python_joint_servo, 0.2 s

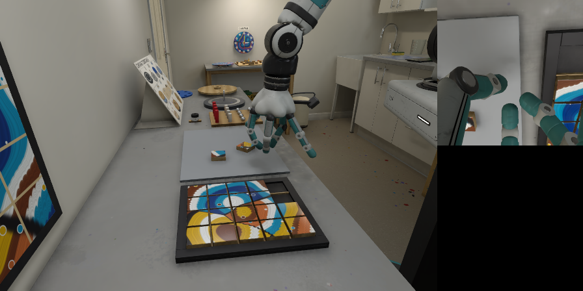R joints -14 18 127 -3 29 -35, 482 96 88, 9 -1 -100, 62 78 5, 20, tips 0 -19 146, 109 -36 132, 11 15 148, -10 14 146, -111 -36 131. Torso joints 710. Camera 451 714 364, 23 -88 -41, -97 -24 -4
arm.servo_j([-0.237, 0.318, 2.223, -0.057, 0.509, -0.617])
arm.gripper.move(0.020)
arm.move_thumb(0.000, -0.019, 0.146)
arm.move_index(0.109, -0.036, 0.132)
arm.move_middle(0.011, 0.015, 0.148)
arm.move_ring(-0.010, 0.014, 0.146)
arm.move_little(-0.111, -0.036, 0.131)
torso.move(0.710)

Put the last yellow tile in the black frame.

arm.servo_j([-0.103, 0.226, 2.235, -0.009, 0.634, -0.587])
arm.gripper.move(0.041)
arm.move_thumb(0.000, -0.031, 0.146)
arm.move_index(0.113, -0.037, 0.129)
arm.move_middle(0.018, 0.025, 0.146)
arm.move_ring(-0.017, 0.024, 0.146)
arm.move_little(-0.114, -0.037, 0.128)
